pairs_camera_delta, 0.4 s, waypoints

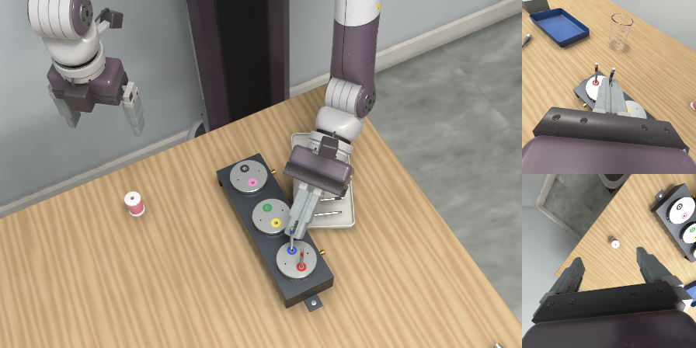R -239 -82 976, 4 54 84, 98 13 -14, 94. L 54 86 983, -37 93 2, -89 -37 27, 4. Camera 983, -4 -54 -84

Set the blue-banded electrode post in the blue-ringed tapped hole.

R: position x=+0 y=+0 z=+0 | L: position x=+1 y=+5 z=+5 rotation rx=-0.2 ry=-0.3 rz=+0.2 grip=-4
